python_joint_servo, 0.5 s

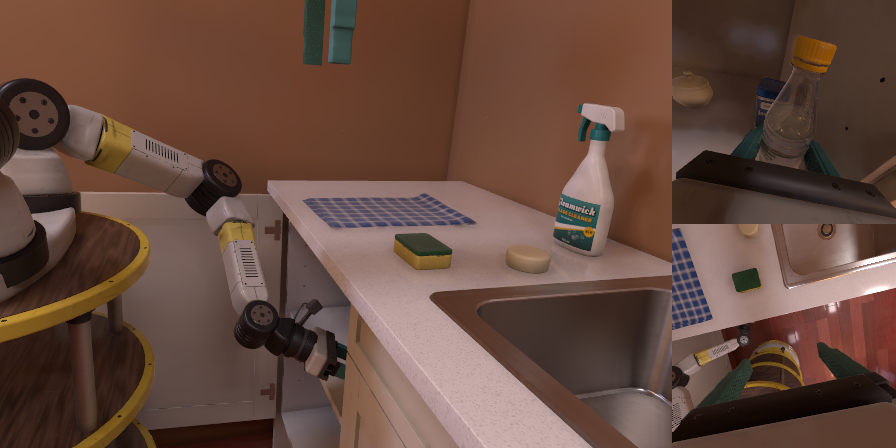R joints 2 6 -1 88 -9 85 -2, 516 -241 1220, 0 0 -100, 0 -100 0, 110. L joints 30 106 42 94 -19 -61 -62, 713 -36 618, 89 -23 -40, -25 -97 0, 59. Camera 343 -854 1191, 30 91 -28, 95 -29 6
right.servo_j([0.038, 0.111, -0.015, 1.538, -0.159, 1.483, -0.039])
right.gripper.move(0.110)
left.servo_j([0.524, 1.850, 0.735, 1.648, -0.338, -1.058, -1.087])
left.gripper.move(0.059)

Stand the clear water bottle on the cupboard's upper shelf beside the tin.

right.servo_j([0.038, 0.113, -0.015, 1.536, -0.159, 1.484, -0.040])
left.servo_j([0.474, 1.855, 0.755, 1.517, -0.319, -0.968, -1.055])
left.gripper.move(0.048)
